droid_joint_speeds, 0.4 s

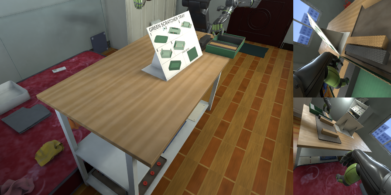R joints -6 56 32 109 94 -86 -38, 377 -398 926, 10 13 -99, 69 70 16, 36, tips 15 21 124, 21 72 125, 4 72 125, -12 73 122, -27 74 109. L joints 49 64 -48 98 62 -56 -10, 548 361 873, 18 26 -95, -83 56 0, 27, tips 15 -17 125, 15 -76 125, 7 -43 74, -10 -41 66, -22 -39 60. Torso joints 372. Base. Camera 1966 592 1384, -67 -39 -63, -50 87 0

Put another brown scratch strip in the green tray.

[0.00, 0.00, 0.00, 0.00, 0.00, 0.00, 0.00, 0.62, 0.000, 0.000, 0.000, 0.000, 0.000, 0.000, 0.000, 0.000, 0.000, 0.000, 0.000, 0.000, 0.000, 0.000, 0.000, 0.11, -0.09, -0.08, -0.14, 0.59, 0.04, -0.95, 0.71, 0.000, 0.000, 0.000, 0.000, 0.000, 0.000, 0.000, 0.000, 0.000, 0.000, 0.000, 0.000, 0.000, 0.000, 0.000, 0.002, 0.000, 0.000, 0.000]
